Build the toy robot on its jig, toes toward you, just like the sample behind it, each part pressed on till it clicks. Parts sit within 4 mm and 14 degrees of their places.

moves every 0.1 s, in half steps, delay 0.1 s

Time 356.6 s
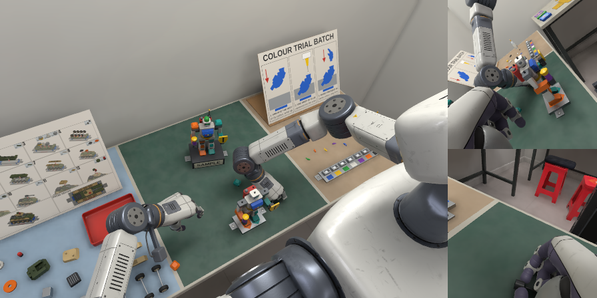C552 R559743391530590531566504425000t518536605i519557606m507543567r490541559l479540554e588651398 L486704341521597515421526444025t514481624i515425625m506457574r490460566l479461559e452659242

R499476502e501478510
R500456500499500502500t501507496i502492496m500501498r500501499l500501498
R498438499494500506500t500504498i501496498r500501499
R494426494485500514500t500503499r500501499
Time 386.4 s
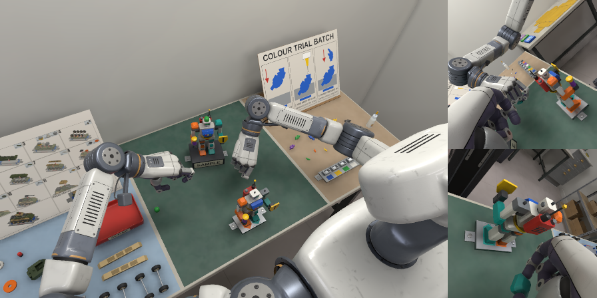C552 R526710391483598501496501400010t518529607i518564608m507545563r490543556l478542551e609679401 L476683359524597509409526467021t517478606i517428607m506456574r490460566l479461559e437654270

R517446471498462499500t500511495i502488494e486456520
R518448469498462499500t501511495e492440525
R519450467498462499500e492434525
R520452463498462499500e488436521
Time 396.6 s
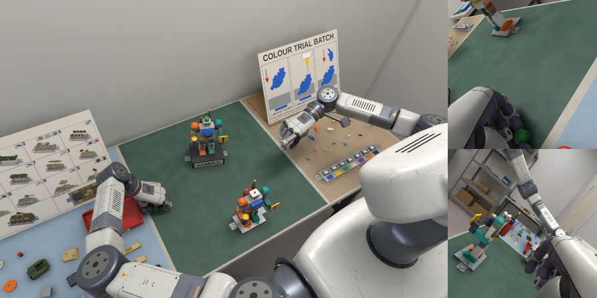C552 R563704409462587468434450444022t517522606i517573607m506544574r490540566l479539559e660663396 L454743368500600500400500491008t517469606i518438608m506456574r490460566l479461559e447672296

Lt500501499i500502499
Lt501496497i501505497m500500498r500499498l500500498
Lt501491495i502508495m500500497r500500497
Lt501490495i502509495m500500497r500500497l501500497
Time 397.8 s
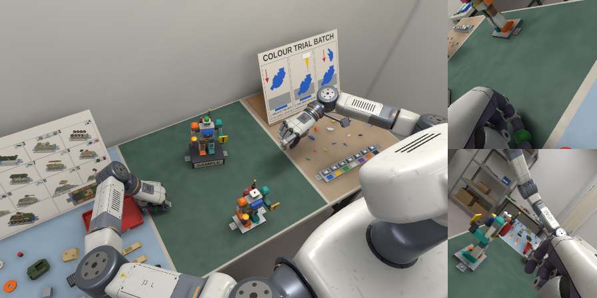C552 R563704409462587468434450444022t517522606i517573607m506544574r490540566l479539559e660663396 L453741368500600500400500491005t518468606i518440608m506456565r490459558l479460553e446672295

L509442501500504500500m500499498r500499499l500499499
L528430500500510500500e485470494
L549424496500518500500e485468494
L570426495500522500500r499499499l500500499e490474501
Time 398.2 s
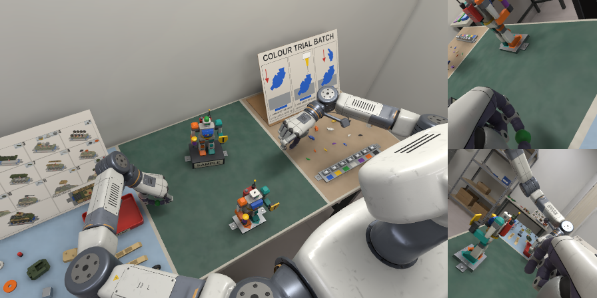C552 R562704409462587468434450444022t517522606i517573607m506544574r490540566l479539559e660663396 L458728368500600500400500496005t518468606i518440608m506455563r490458557l478458552e444667293

L585432494500524500500
L592436494498526499500
L595442493498526499500
L596444494500524500500
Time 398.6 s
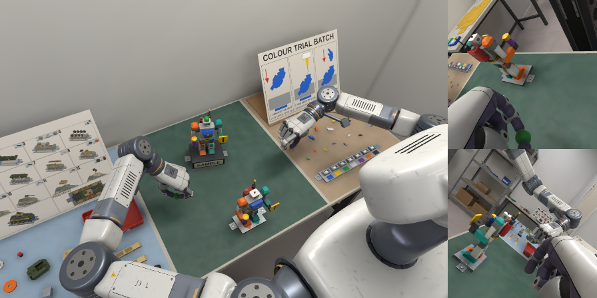C552 R563704409462587468434450444022t517522606i517573607m506544574r490540566l479539559e660663396 L476714367499600500401499515005t518468606i518440608m506455563r490458556l478458551e442663294

L597446493499524497500
L597446493499526497500e511482544
L599448494498526499500e516482551
L599450494500524500500
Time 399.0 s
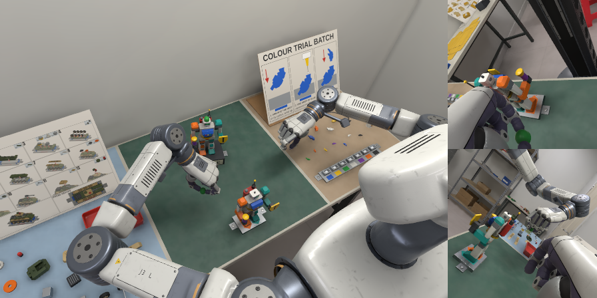C552 R563704409462587468434450444022t517522606i517573607m506544574r490540566l479539559e660663396 L496702365499600500406499533005t518468606i518440608m506455563r490458556l478459551e444660302

L599452494500526500500
L596454494500526500500
L596460494498526499500
L590472493499526497500
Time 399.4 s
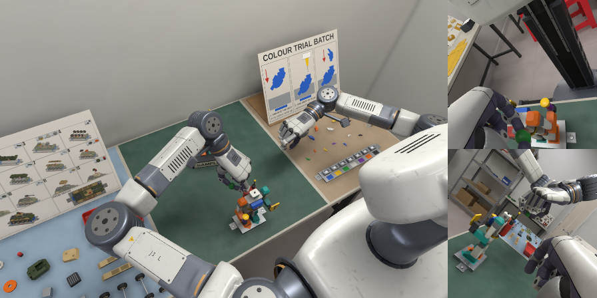C552 R563704409462587468434450444022t517522606i517573607m506544574r490540566l479539559e660663396 L517692364499600500414499550005t518468606i518440608m506455563r490458556l478459551e450658314

L579488493501524498500e540494554
L550512497500516500500
L526532499498510499500
L510536499
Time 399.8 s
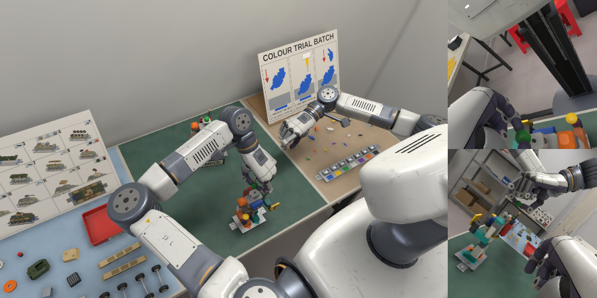C552 R563704409462587468434450444022t517522606i517573607m506544574r490540566l479539559e660663396 L532691363499600500422499563005t518468606i518440608m506455563r490458556l478459551e458657326

L501526498501502498500
L500514500
hold
hold
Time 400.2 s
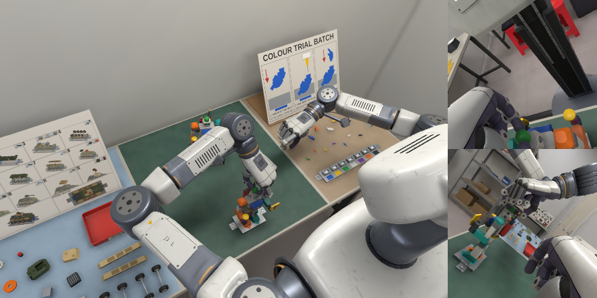C552 R563704409462587468434450444022t517522606i517573607m506544574r490540566l479539559e660663396 L532696363500600500423500564005t518468606i518440608m506455563r490458556l478459551e459660326

hold
L500502500503500502500
L501504498505500503500
hold
L500502500
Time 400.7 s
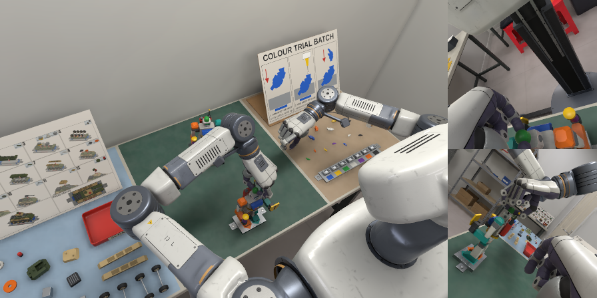C552 R563704409462587468434450444022t517522606i517573607m506544574r490540566l479539559e660663396 L533697363499600502423498564005t518468606i518440608m506455563r490458556l478459551e459660326

L499506502
L500508500
L500506500
L500506500
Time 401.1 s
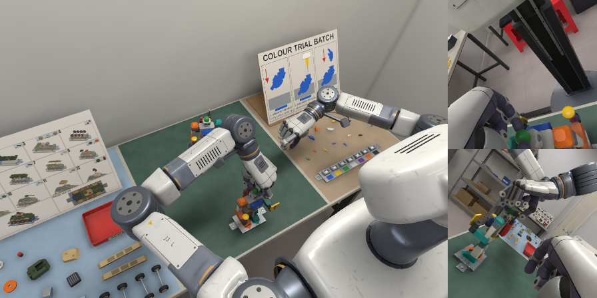C552 R563704409462587468434450444022t517522606i517573607m506544574r490540566l479539559e660663396 L533698363499600502423498564005t518468606i518440608m506455563r490458556l478459551e459661326

hold
hold
hold
L500504500
L500508500
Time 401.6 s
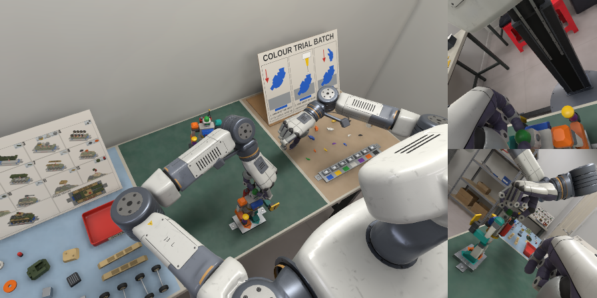C552 R563704409462587468434450444022t517522606i517573607m506544574r490540566l479539559e660663396 L533698363499600502423498564005t518468606i518440608m506455563r490458556l478459551e459661325

L500510500
L500510500t501490496i502512493r500499500
hold
hold
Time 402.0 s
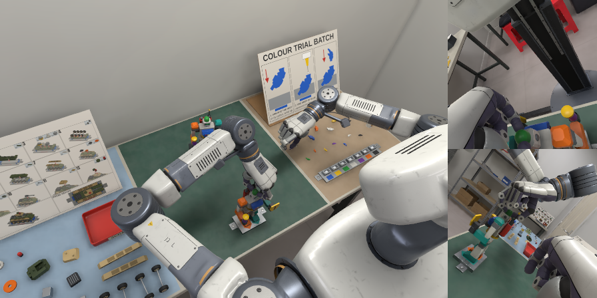C552 R563704409462587468434450444022t517522606i517573607m506544574r490540566l479539559e660663396 L533699363499600503423498564005t518468606i518440608m506455563r490457556l478459551e460662325

L500506500
L500502500
L499498502
L500494500
L500494500
hold
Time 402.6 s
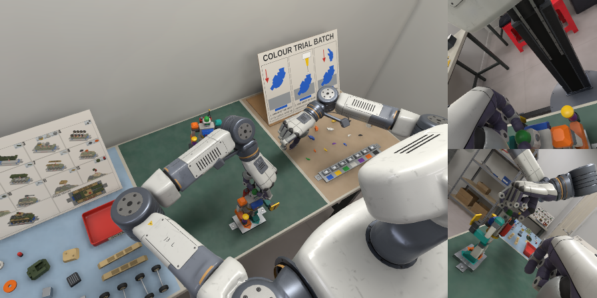C552 R563704409462587468434450444022t517522606i517573607m506544574r490540566l479539559e660663396 L533698363499600502423498564005t518468607i518440608m506455563r490457556l478459551e460661325

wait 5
L500500500t501491496i502509495
L500502500t500496498i501503498
Lt500501500i500499500
Lt500503501i499497500
L500502500t500505500i499495500
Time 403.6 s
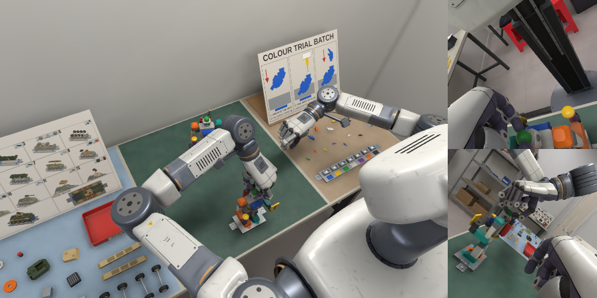C552 R563704409462587468434450444022t517522606i517573607m506544574r490540566l479539559e660663396 L533698363499600502423498564007t518469608i518440608m506455563r490457556l478459551e459661325

Lt499509500i499490500m500501505r500500503l500501501
Lt499505500i499492500m500500506r500500504l501502505
Lt499502499i499496500m500500506r501504505l501501504
Lt500499499m500500506r500502505l501501503
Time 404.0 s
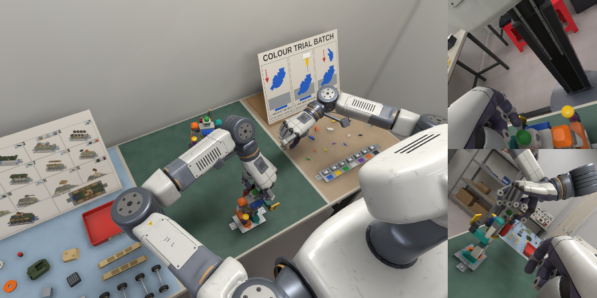C552 R563704409462587468434450444022t517522606i517573607m506544574r490540566l479539559e660663396 L533698363499600502423498564019t517477608i517430608m506456568r490457559l478460554e460661325

L500492500i500501500m500501505r500500503l500500502
L500480500r500499503
L500464500r500500502l500500502
L499450497m500500501r500501503e496468507
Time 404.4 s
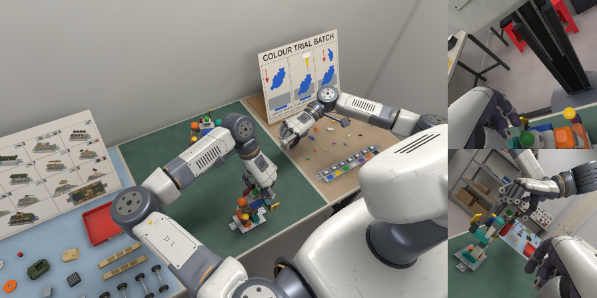C552 R563704409462587468434450444022t517522606i517573607m506544574r490540566l479539559e660663396 L533695363499600502423498564017t517476607i517431608m506457574r490459564l478460556e459661326

L485440494l500500502
L464436490
L436448483
L412470476l501500501
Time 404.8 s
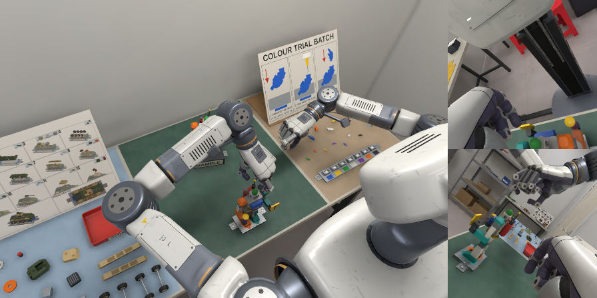C552 R563704409462587468434450444022t517522606i517573607m506544574r490540566l479539559e660663396 L529684362499600503423497564017t517475607i517431608m506457574r490460566l478460558e457654325

L398486472
L395496473e454490429
L399500475499500502500e458484429
L400502476e462470431
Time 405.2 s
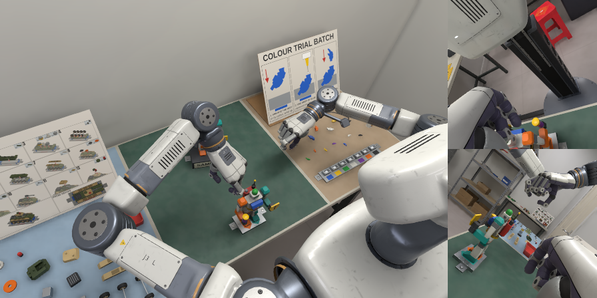C552 R562704409462587468434450444022t517522606i517573607m506544574r490540566l479539559e660663396 L506680356499600503423498564017t517475607i517431608m506457574r490460566l479460559e447652311

R500500500 L409504477e469474438
L419504480e478482447
L433502484e483476458
L445502486e486476464
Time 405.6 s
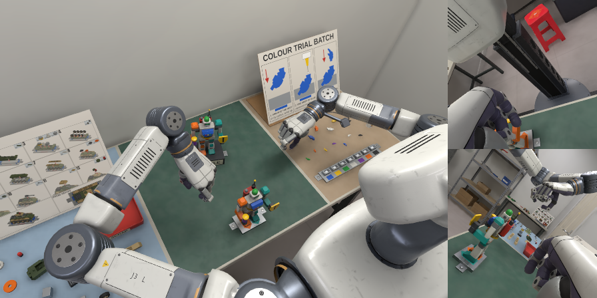C552 R562704409462587468434450444022t517522606i517573607m506544574r490540566l479539559e660663396 L487681351499600503423497564017t517476607i517431608m506457574r490460566l479460559e440647298

Re502494501 L459502490e492490474
L472502493
L483502497
L494502499
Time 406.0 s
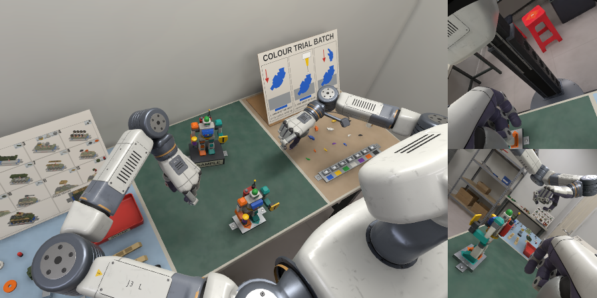C552 R563704409462587468434450444022t517522606i517573607m506544574r490540566l479539559e660662396 L479681349499600503423497564017t517476607i517431608m506457574r490460566l479460559e438644292

hold
hold
hold
hold
